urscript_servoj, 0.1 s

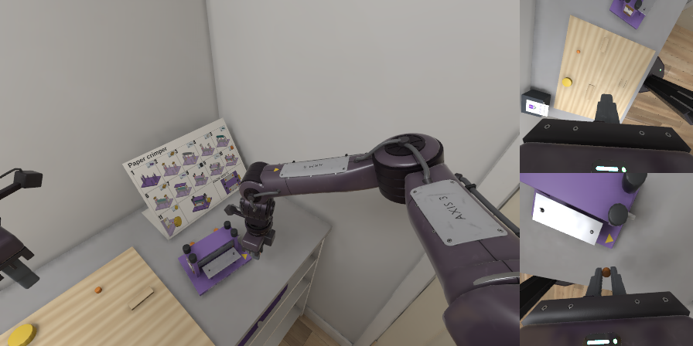R joints 87 28 -114 81 -64 1 96, 525 -153 87, 1 1 -100, 75 -67 0, 15. L joints 140 51 -130 112 -80 28 98, 442 267 350, -1 0 -100, -71 -70 1, 0. Torso joints 873. Base. Camera 138 -27 735, 73 -25 -64, -32 -95 0
servoj([1.5242, 0.4843, -1.9867, 1.4062, -1.1177, 0.0194, 1.6674]) # right
rq_move(220) # right
servoj([2.4436, 0.8847, -2.2721, 1.9618, -1.4016, 0.4861, 1.7070]) # left
rq_move(255) # left
set_torso([0.873])
set_base([0.000, 0.000, 0.0000])

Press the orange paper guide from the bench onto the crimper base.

servoj([1.6074, 0.4454, -1.9335, 1.4075, -1.2229, 0.0859, 1.8504]) # right
rq_move(236) # right
servoj([2.4427, 0.8839, -2.2728, 1.9591, -1.4013, 0.4863, 1.7050]) # left
rq_move(254) # left
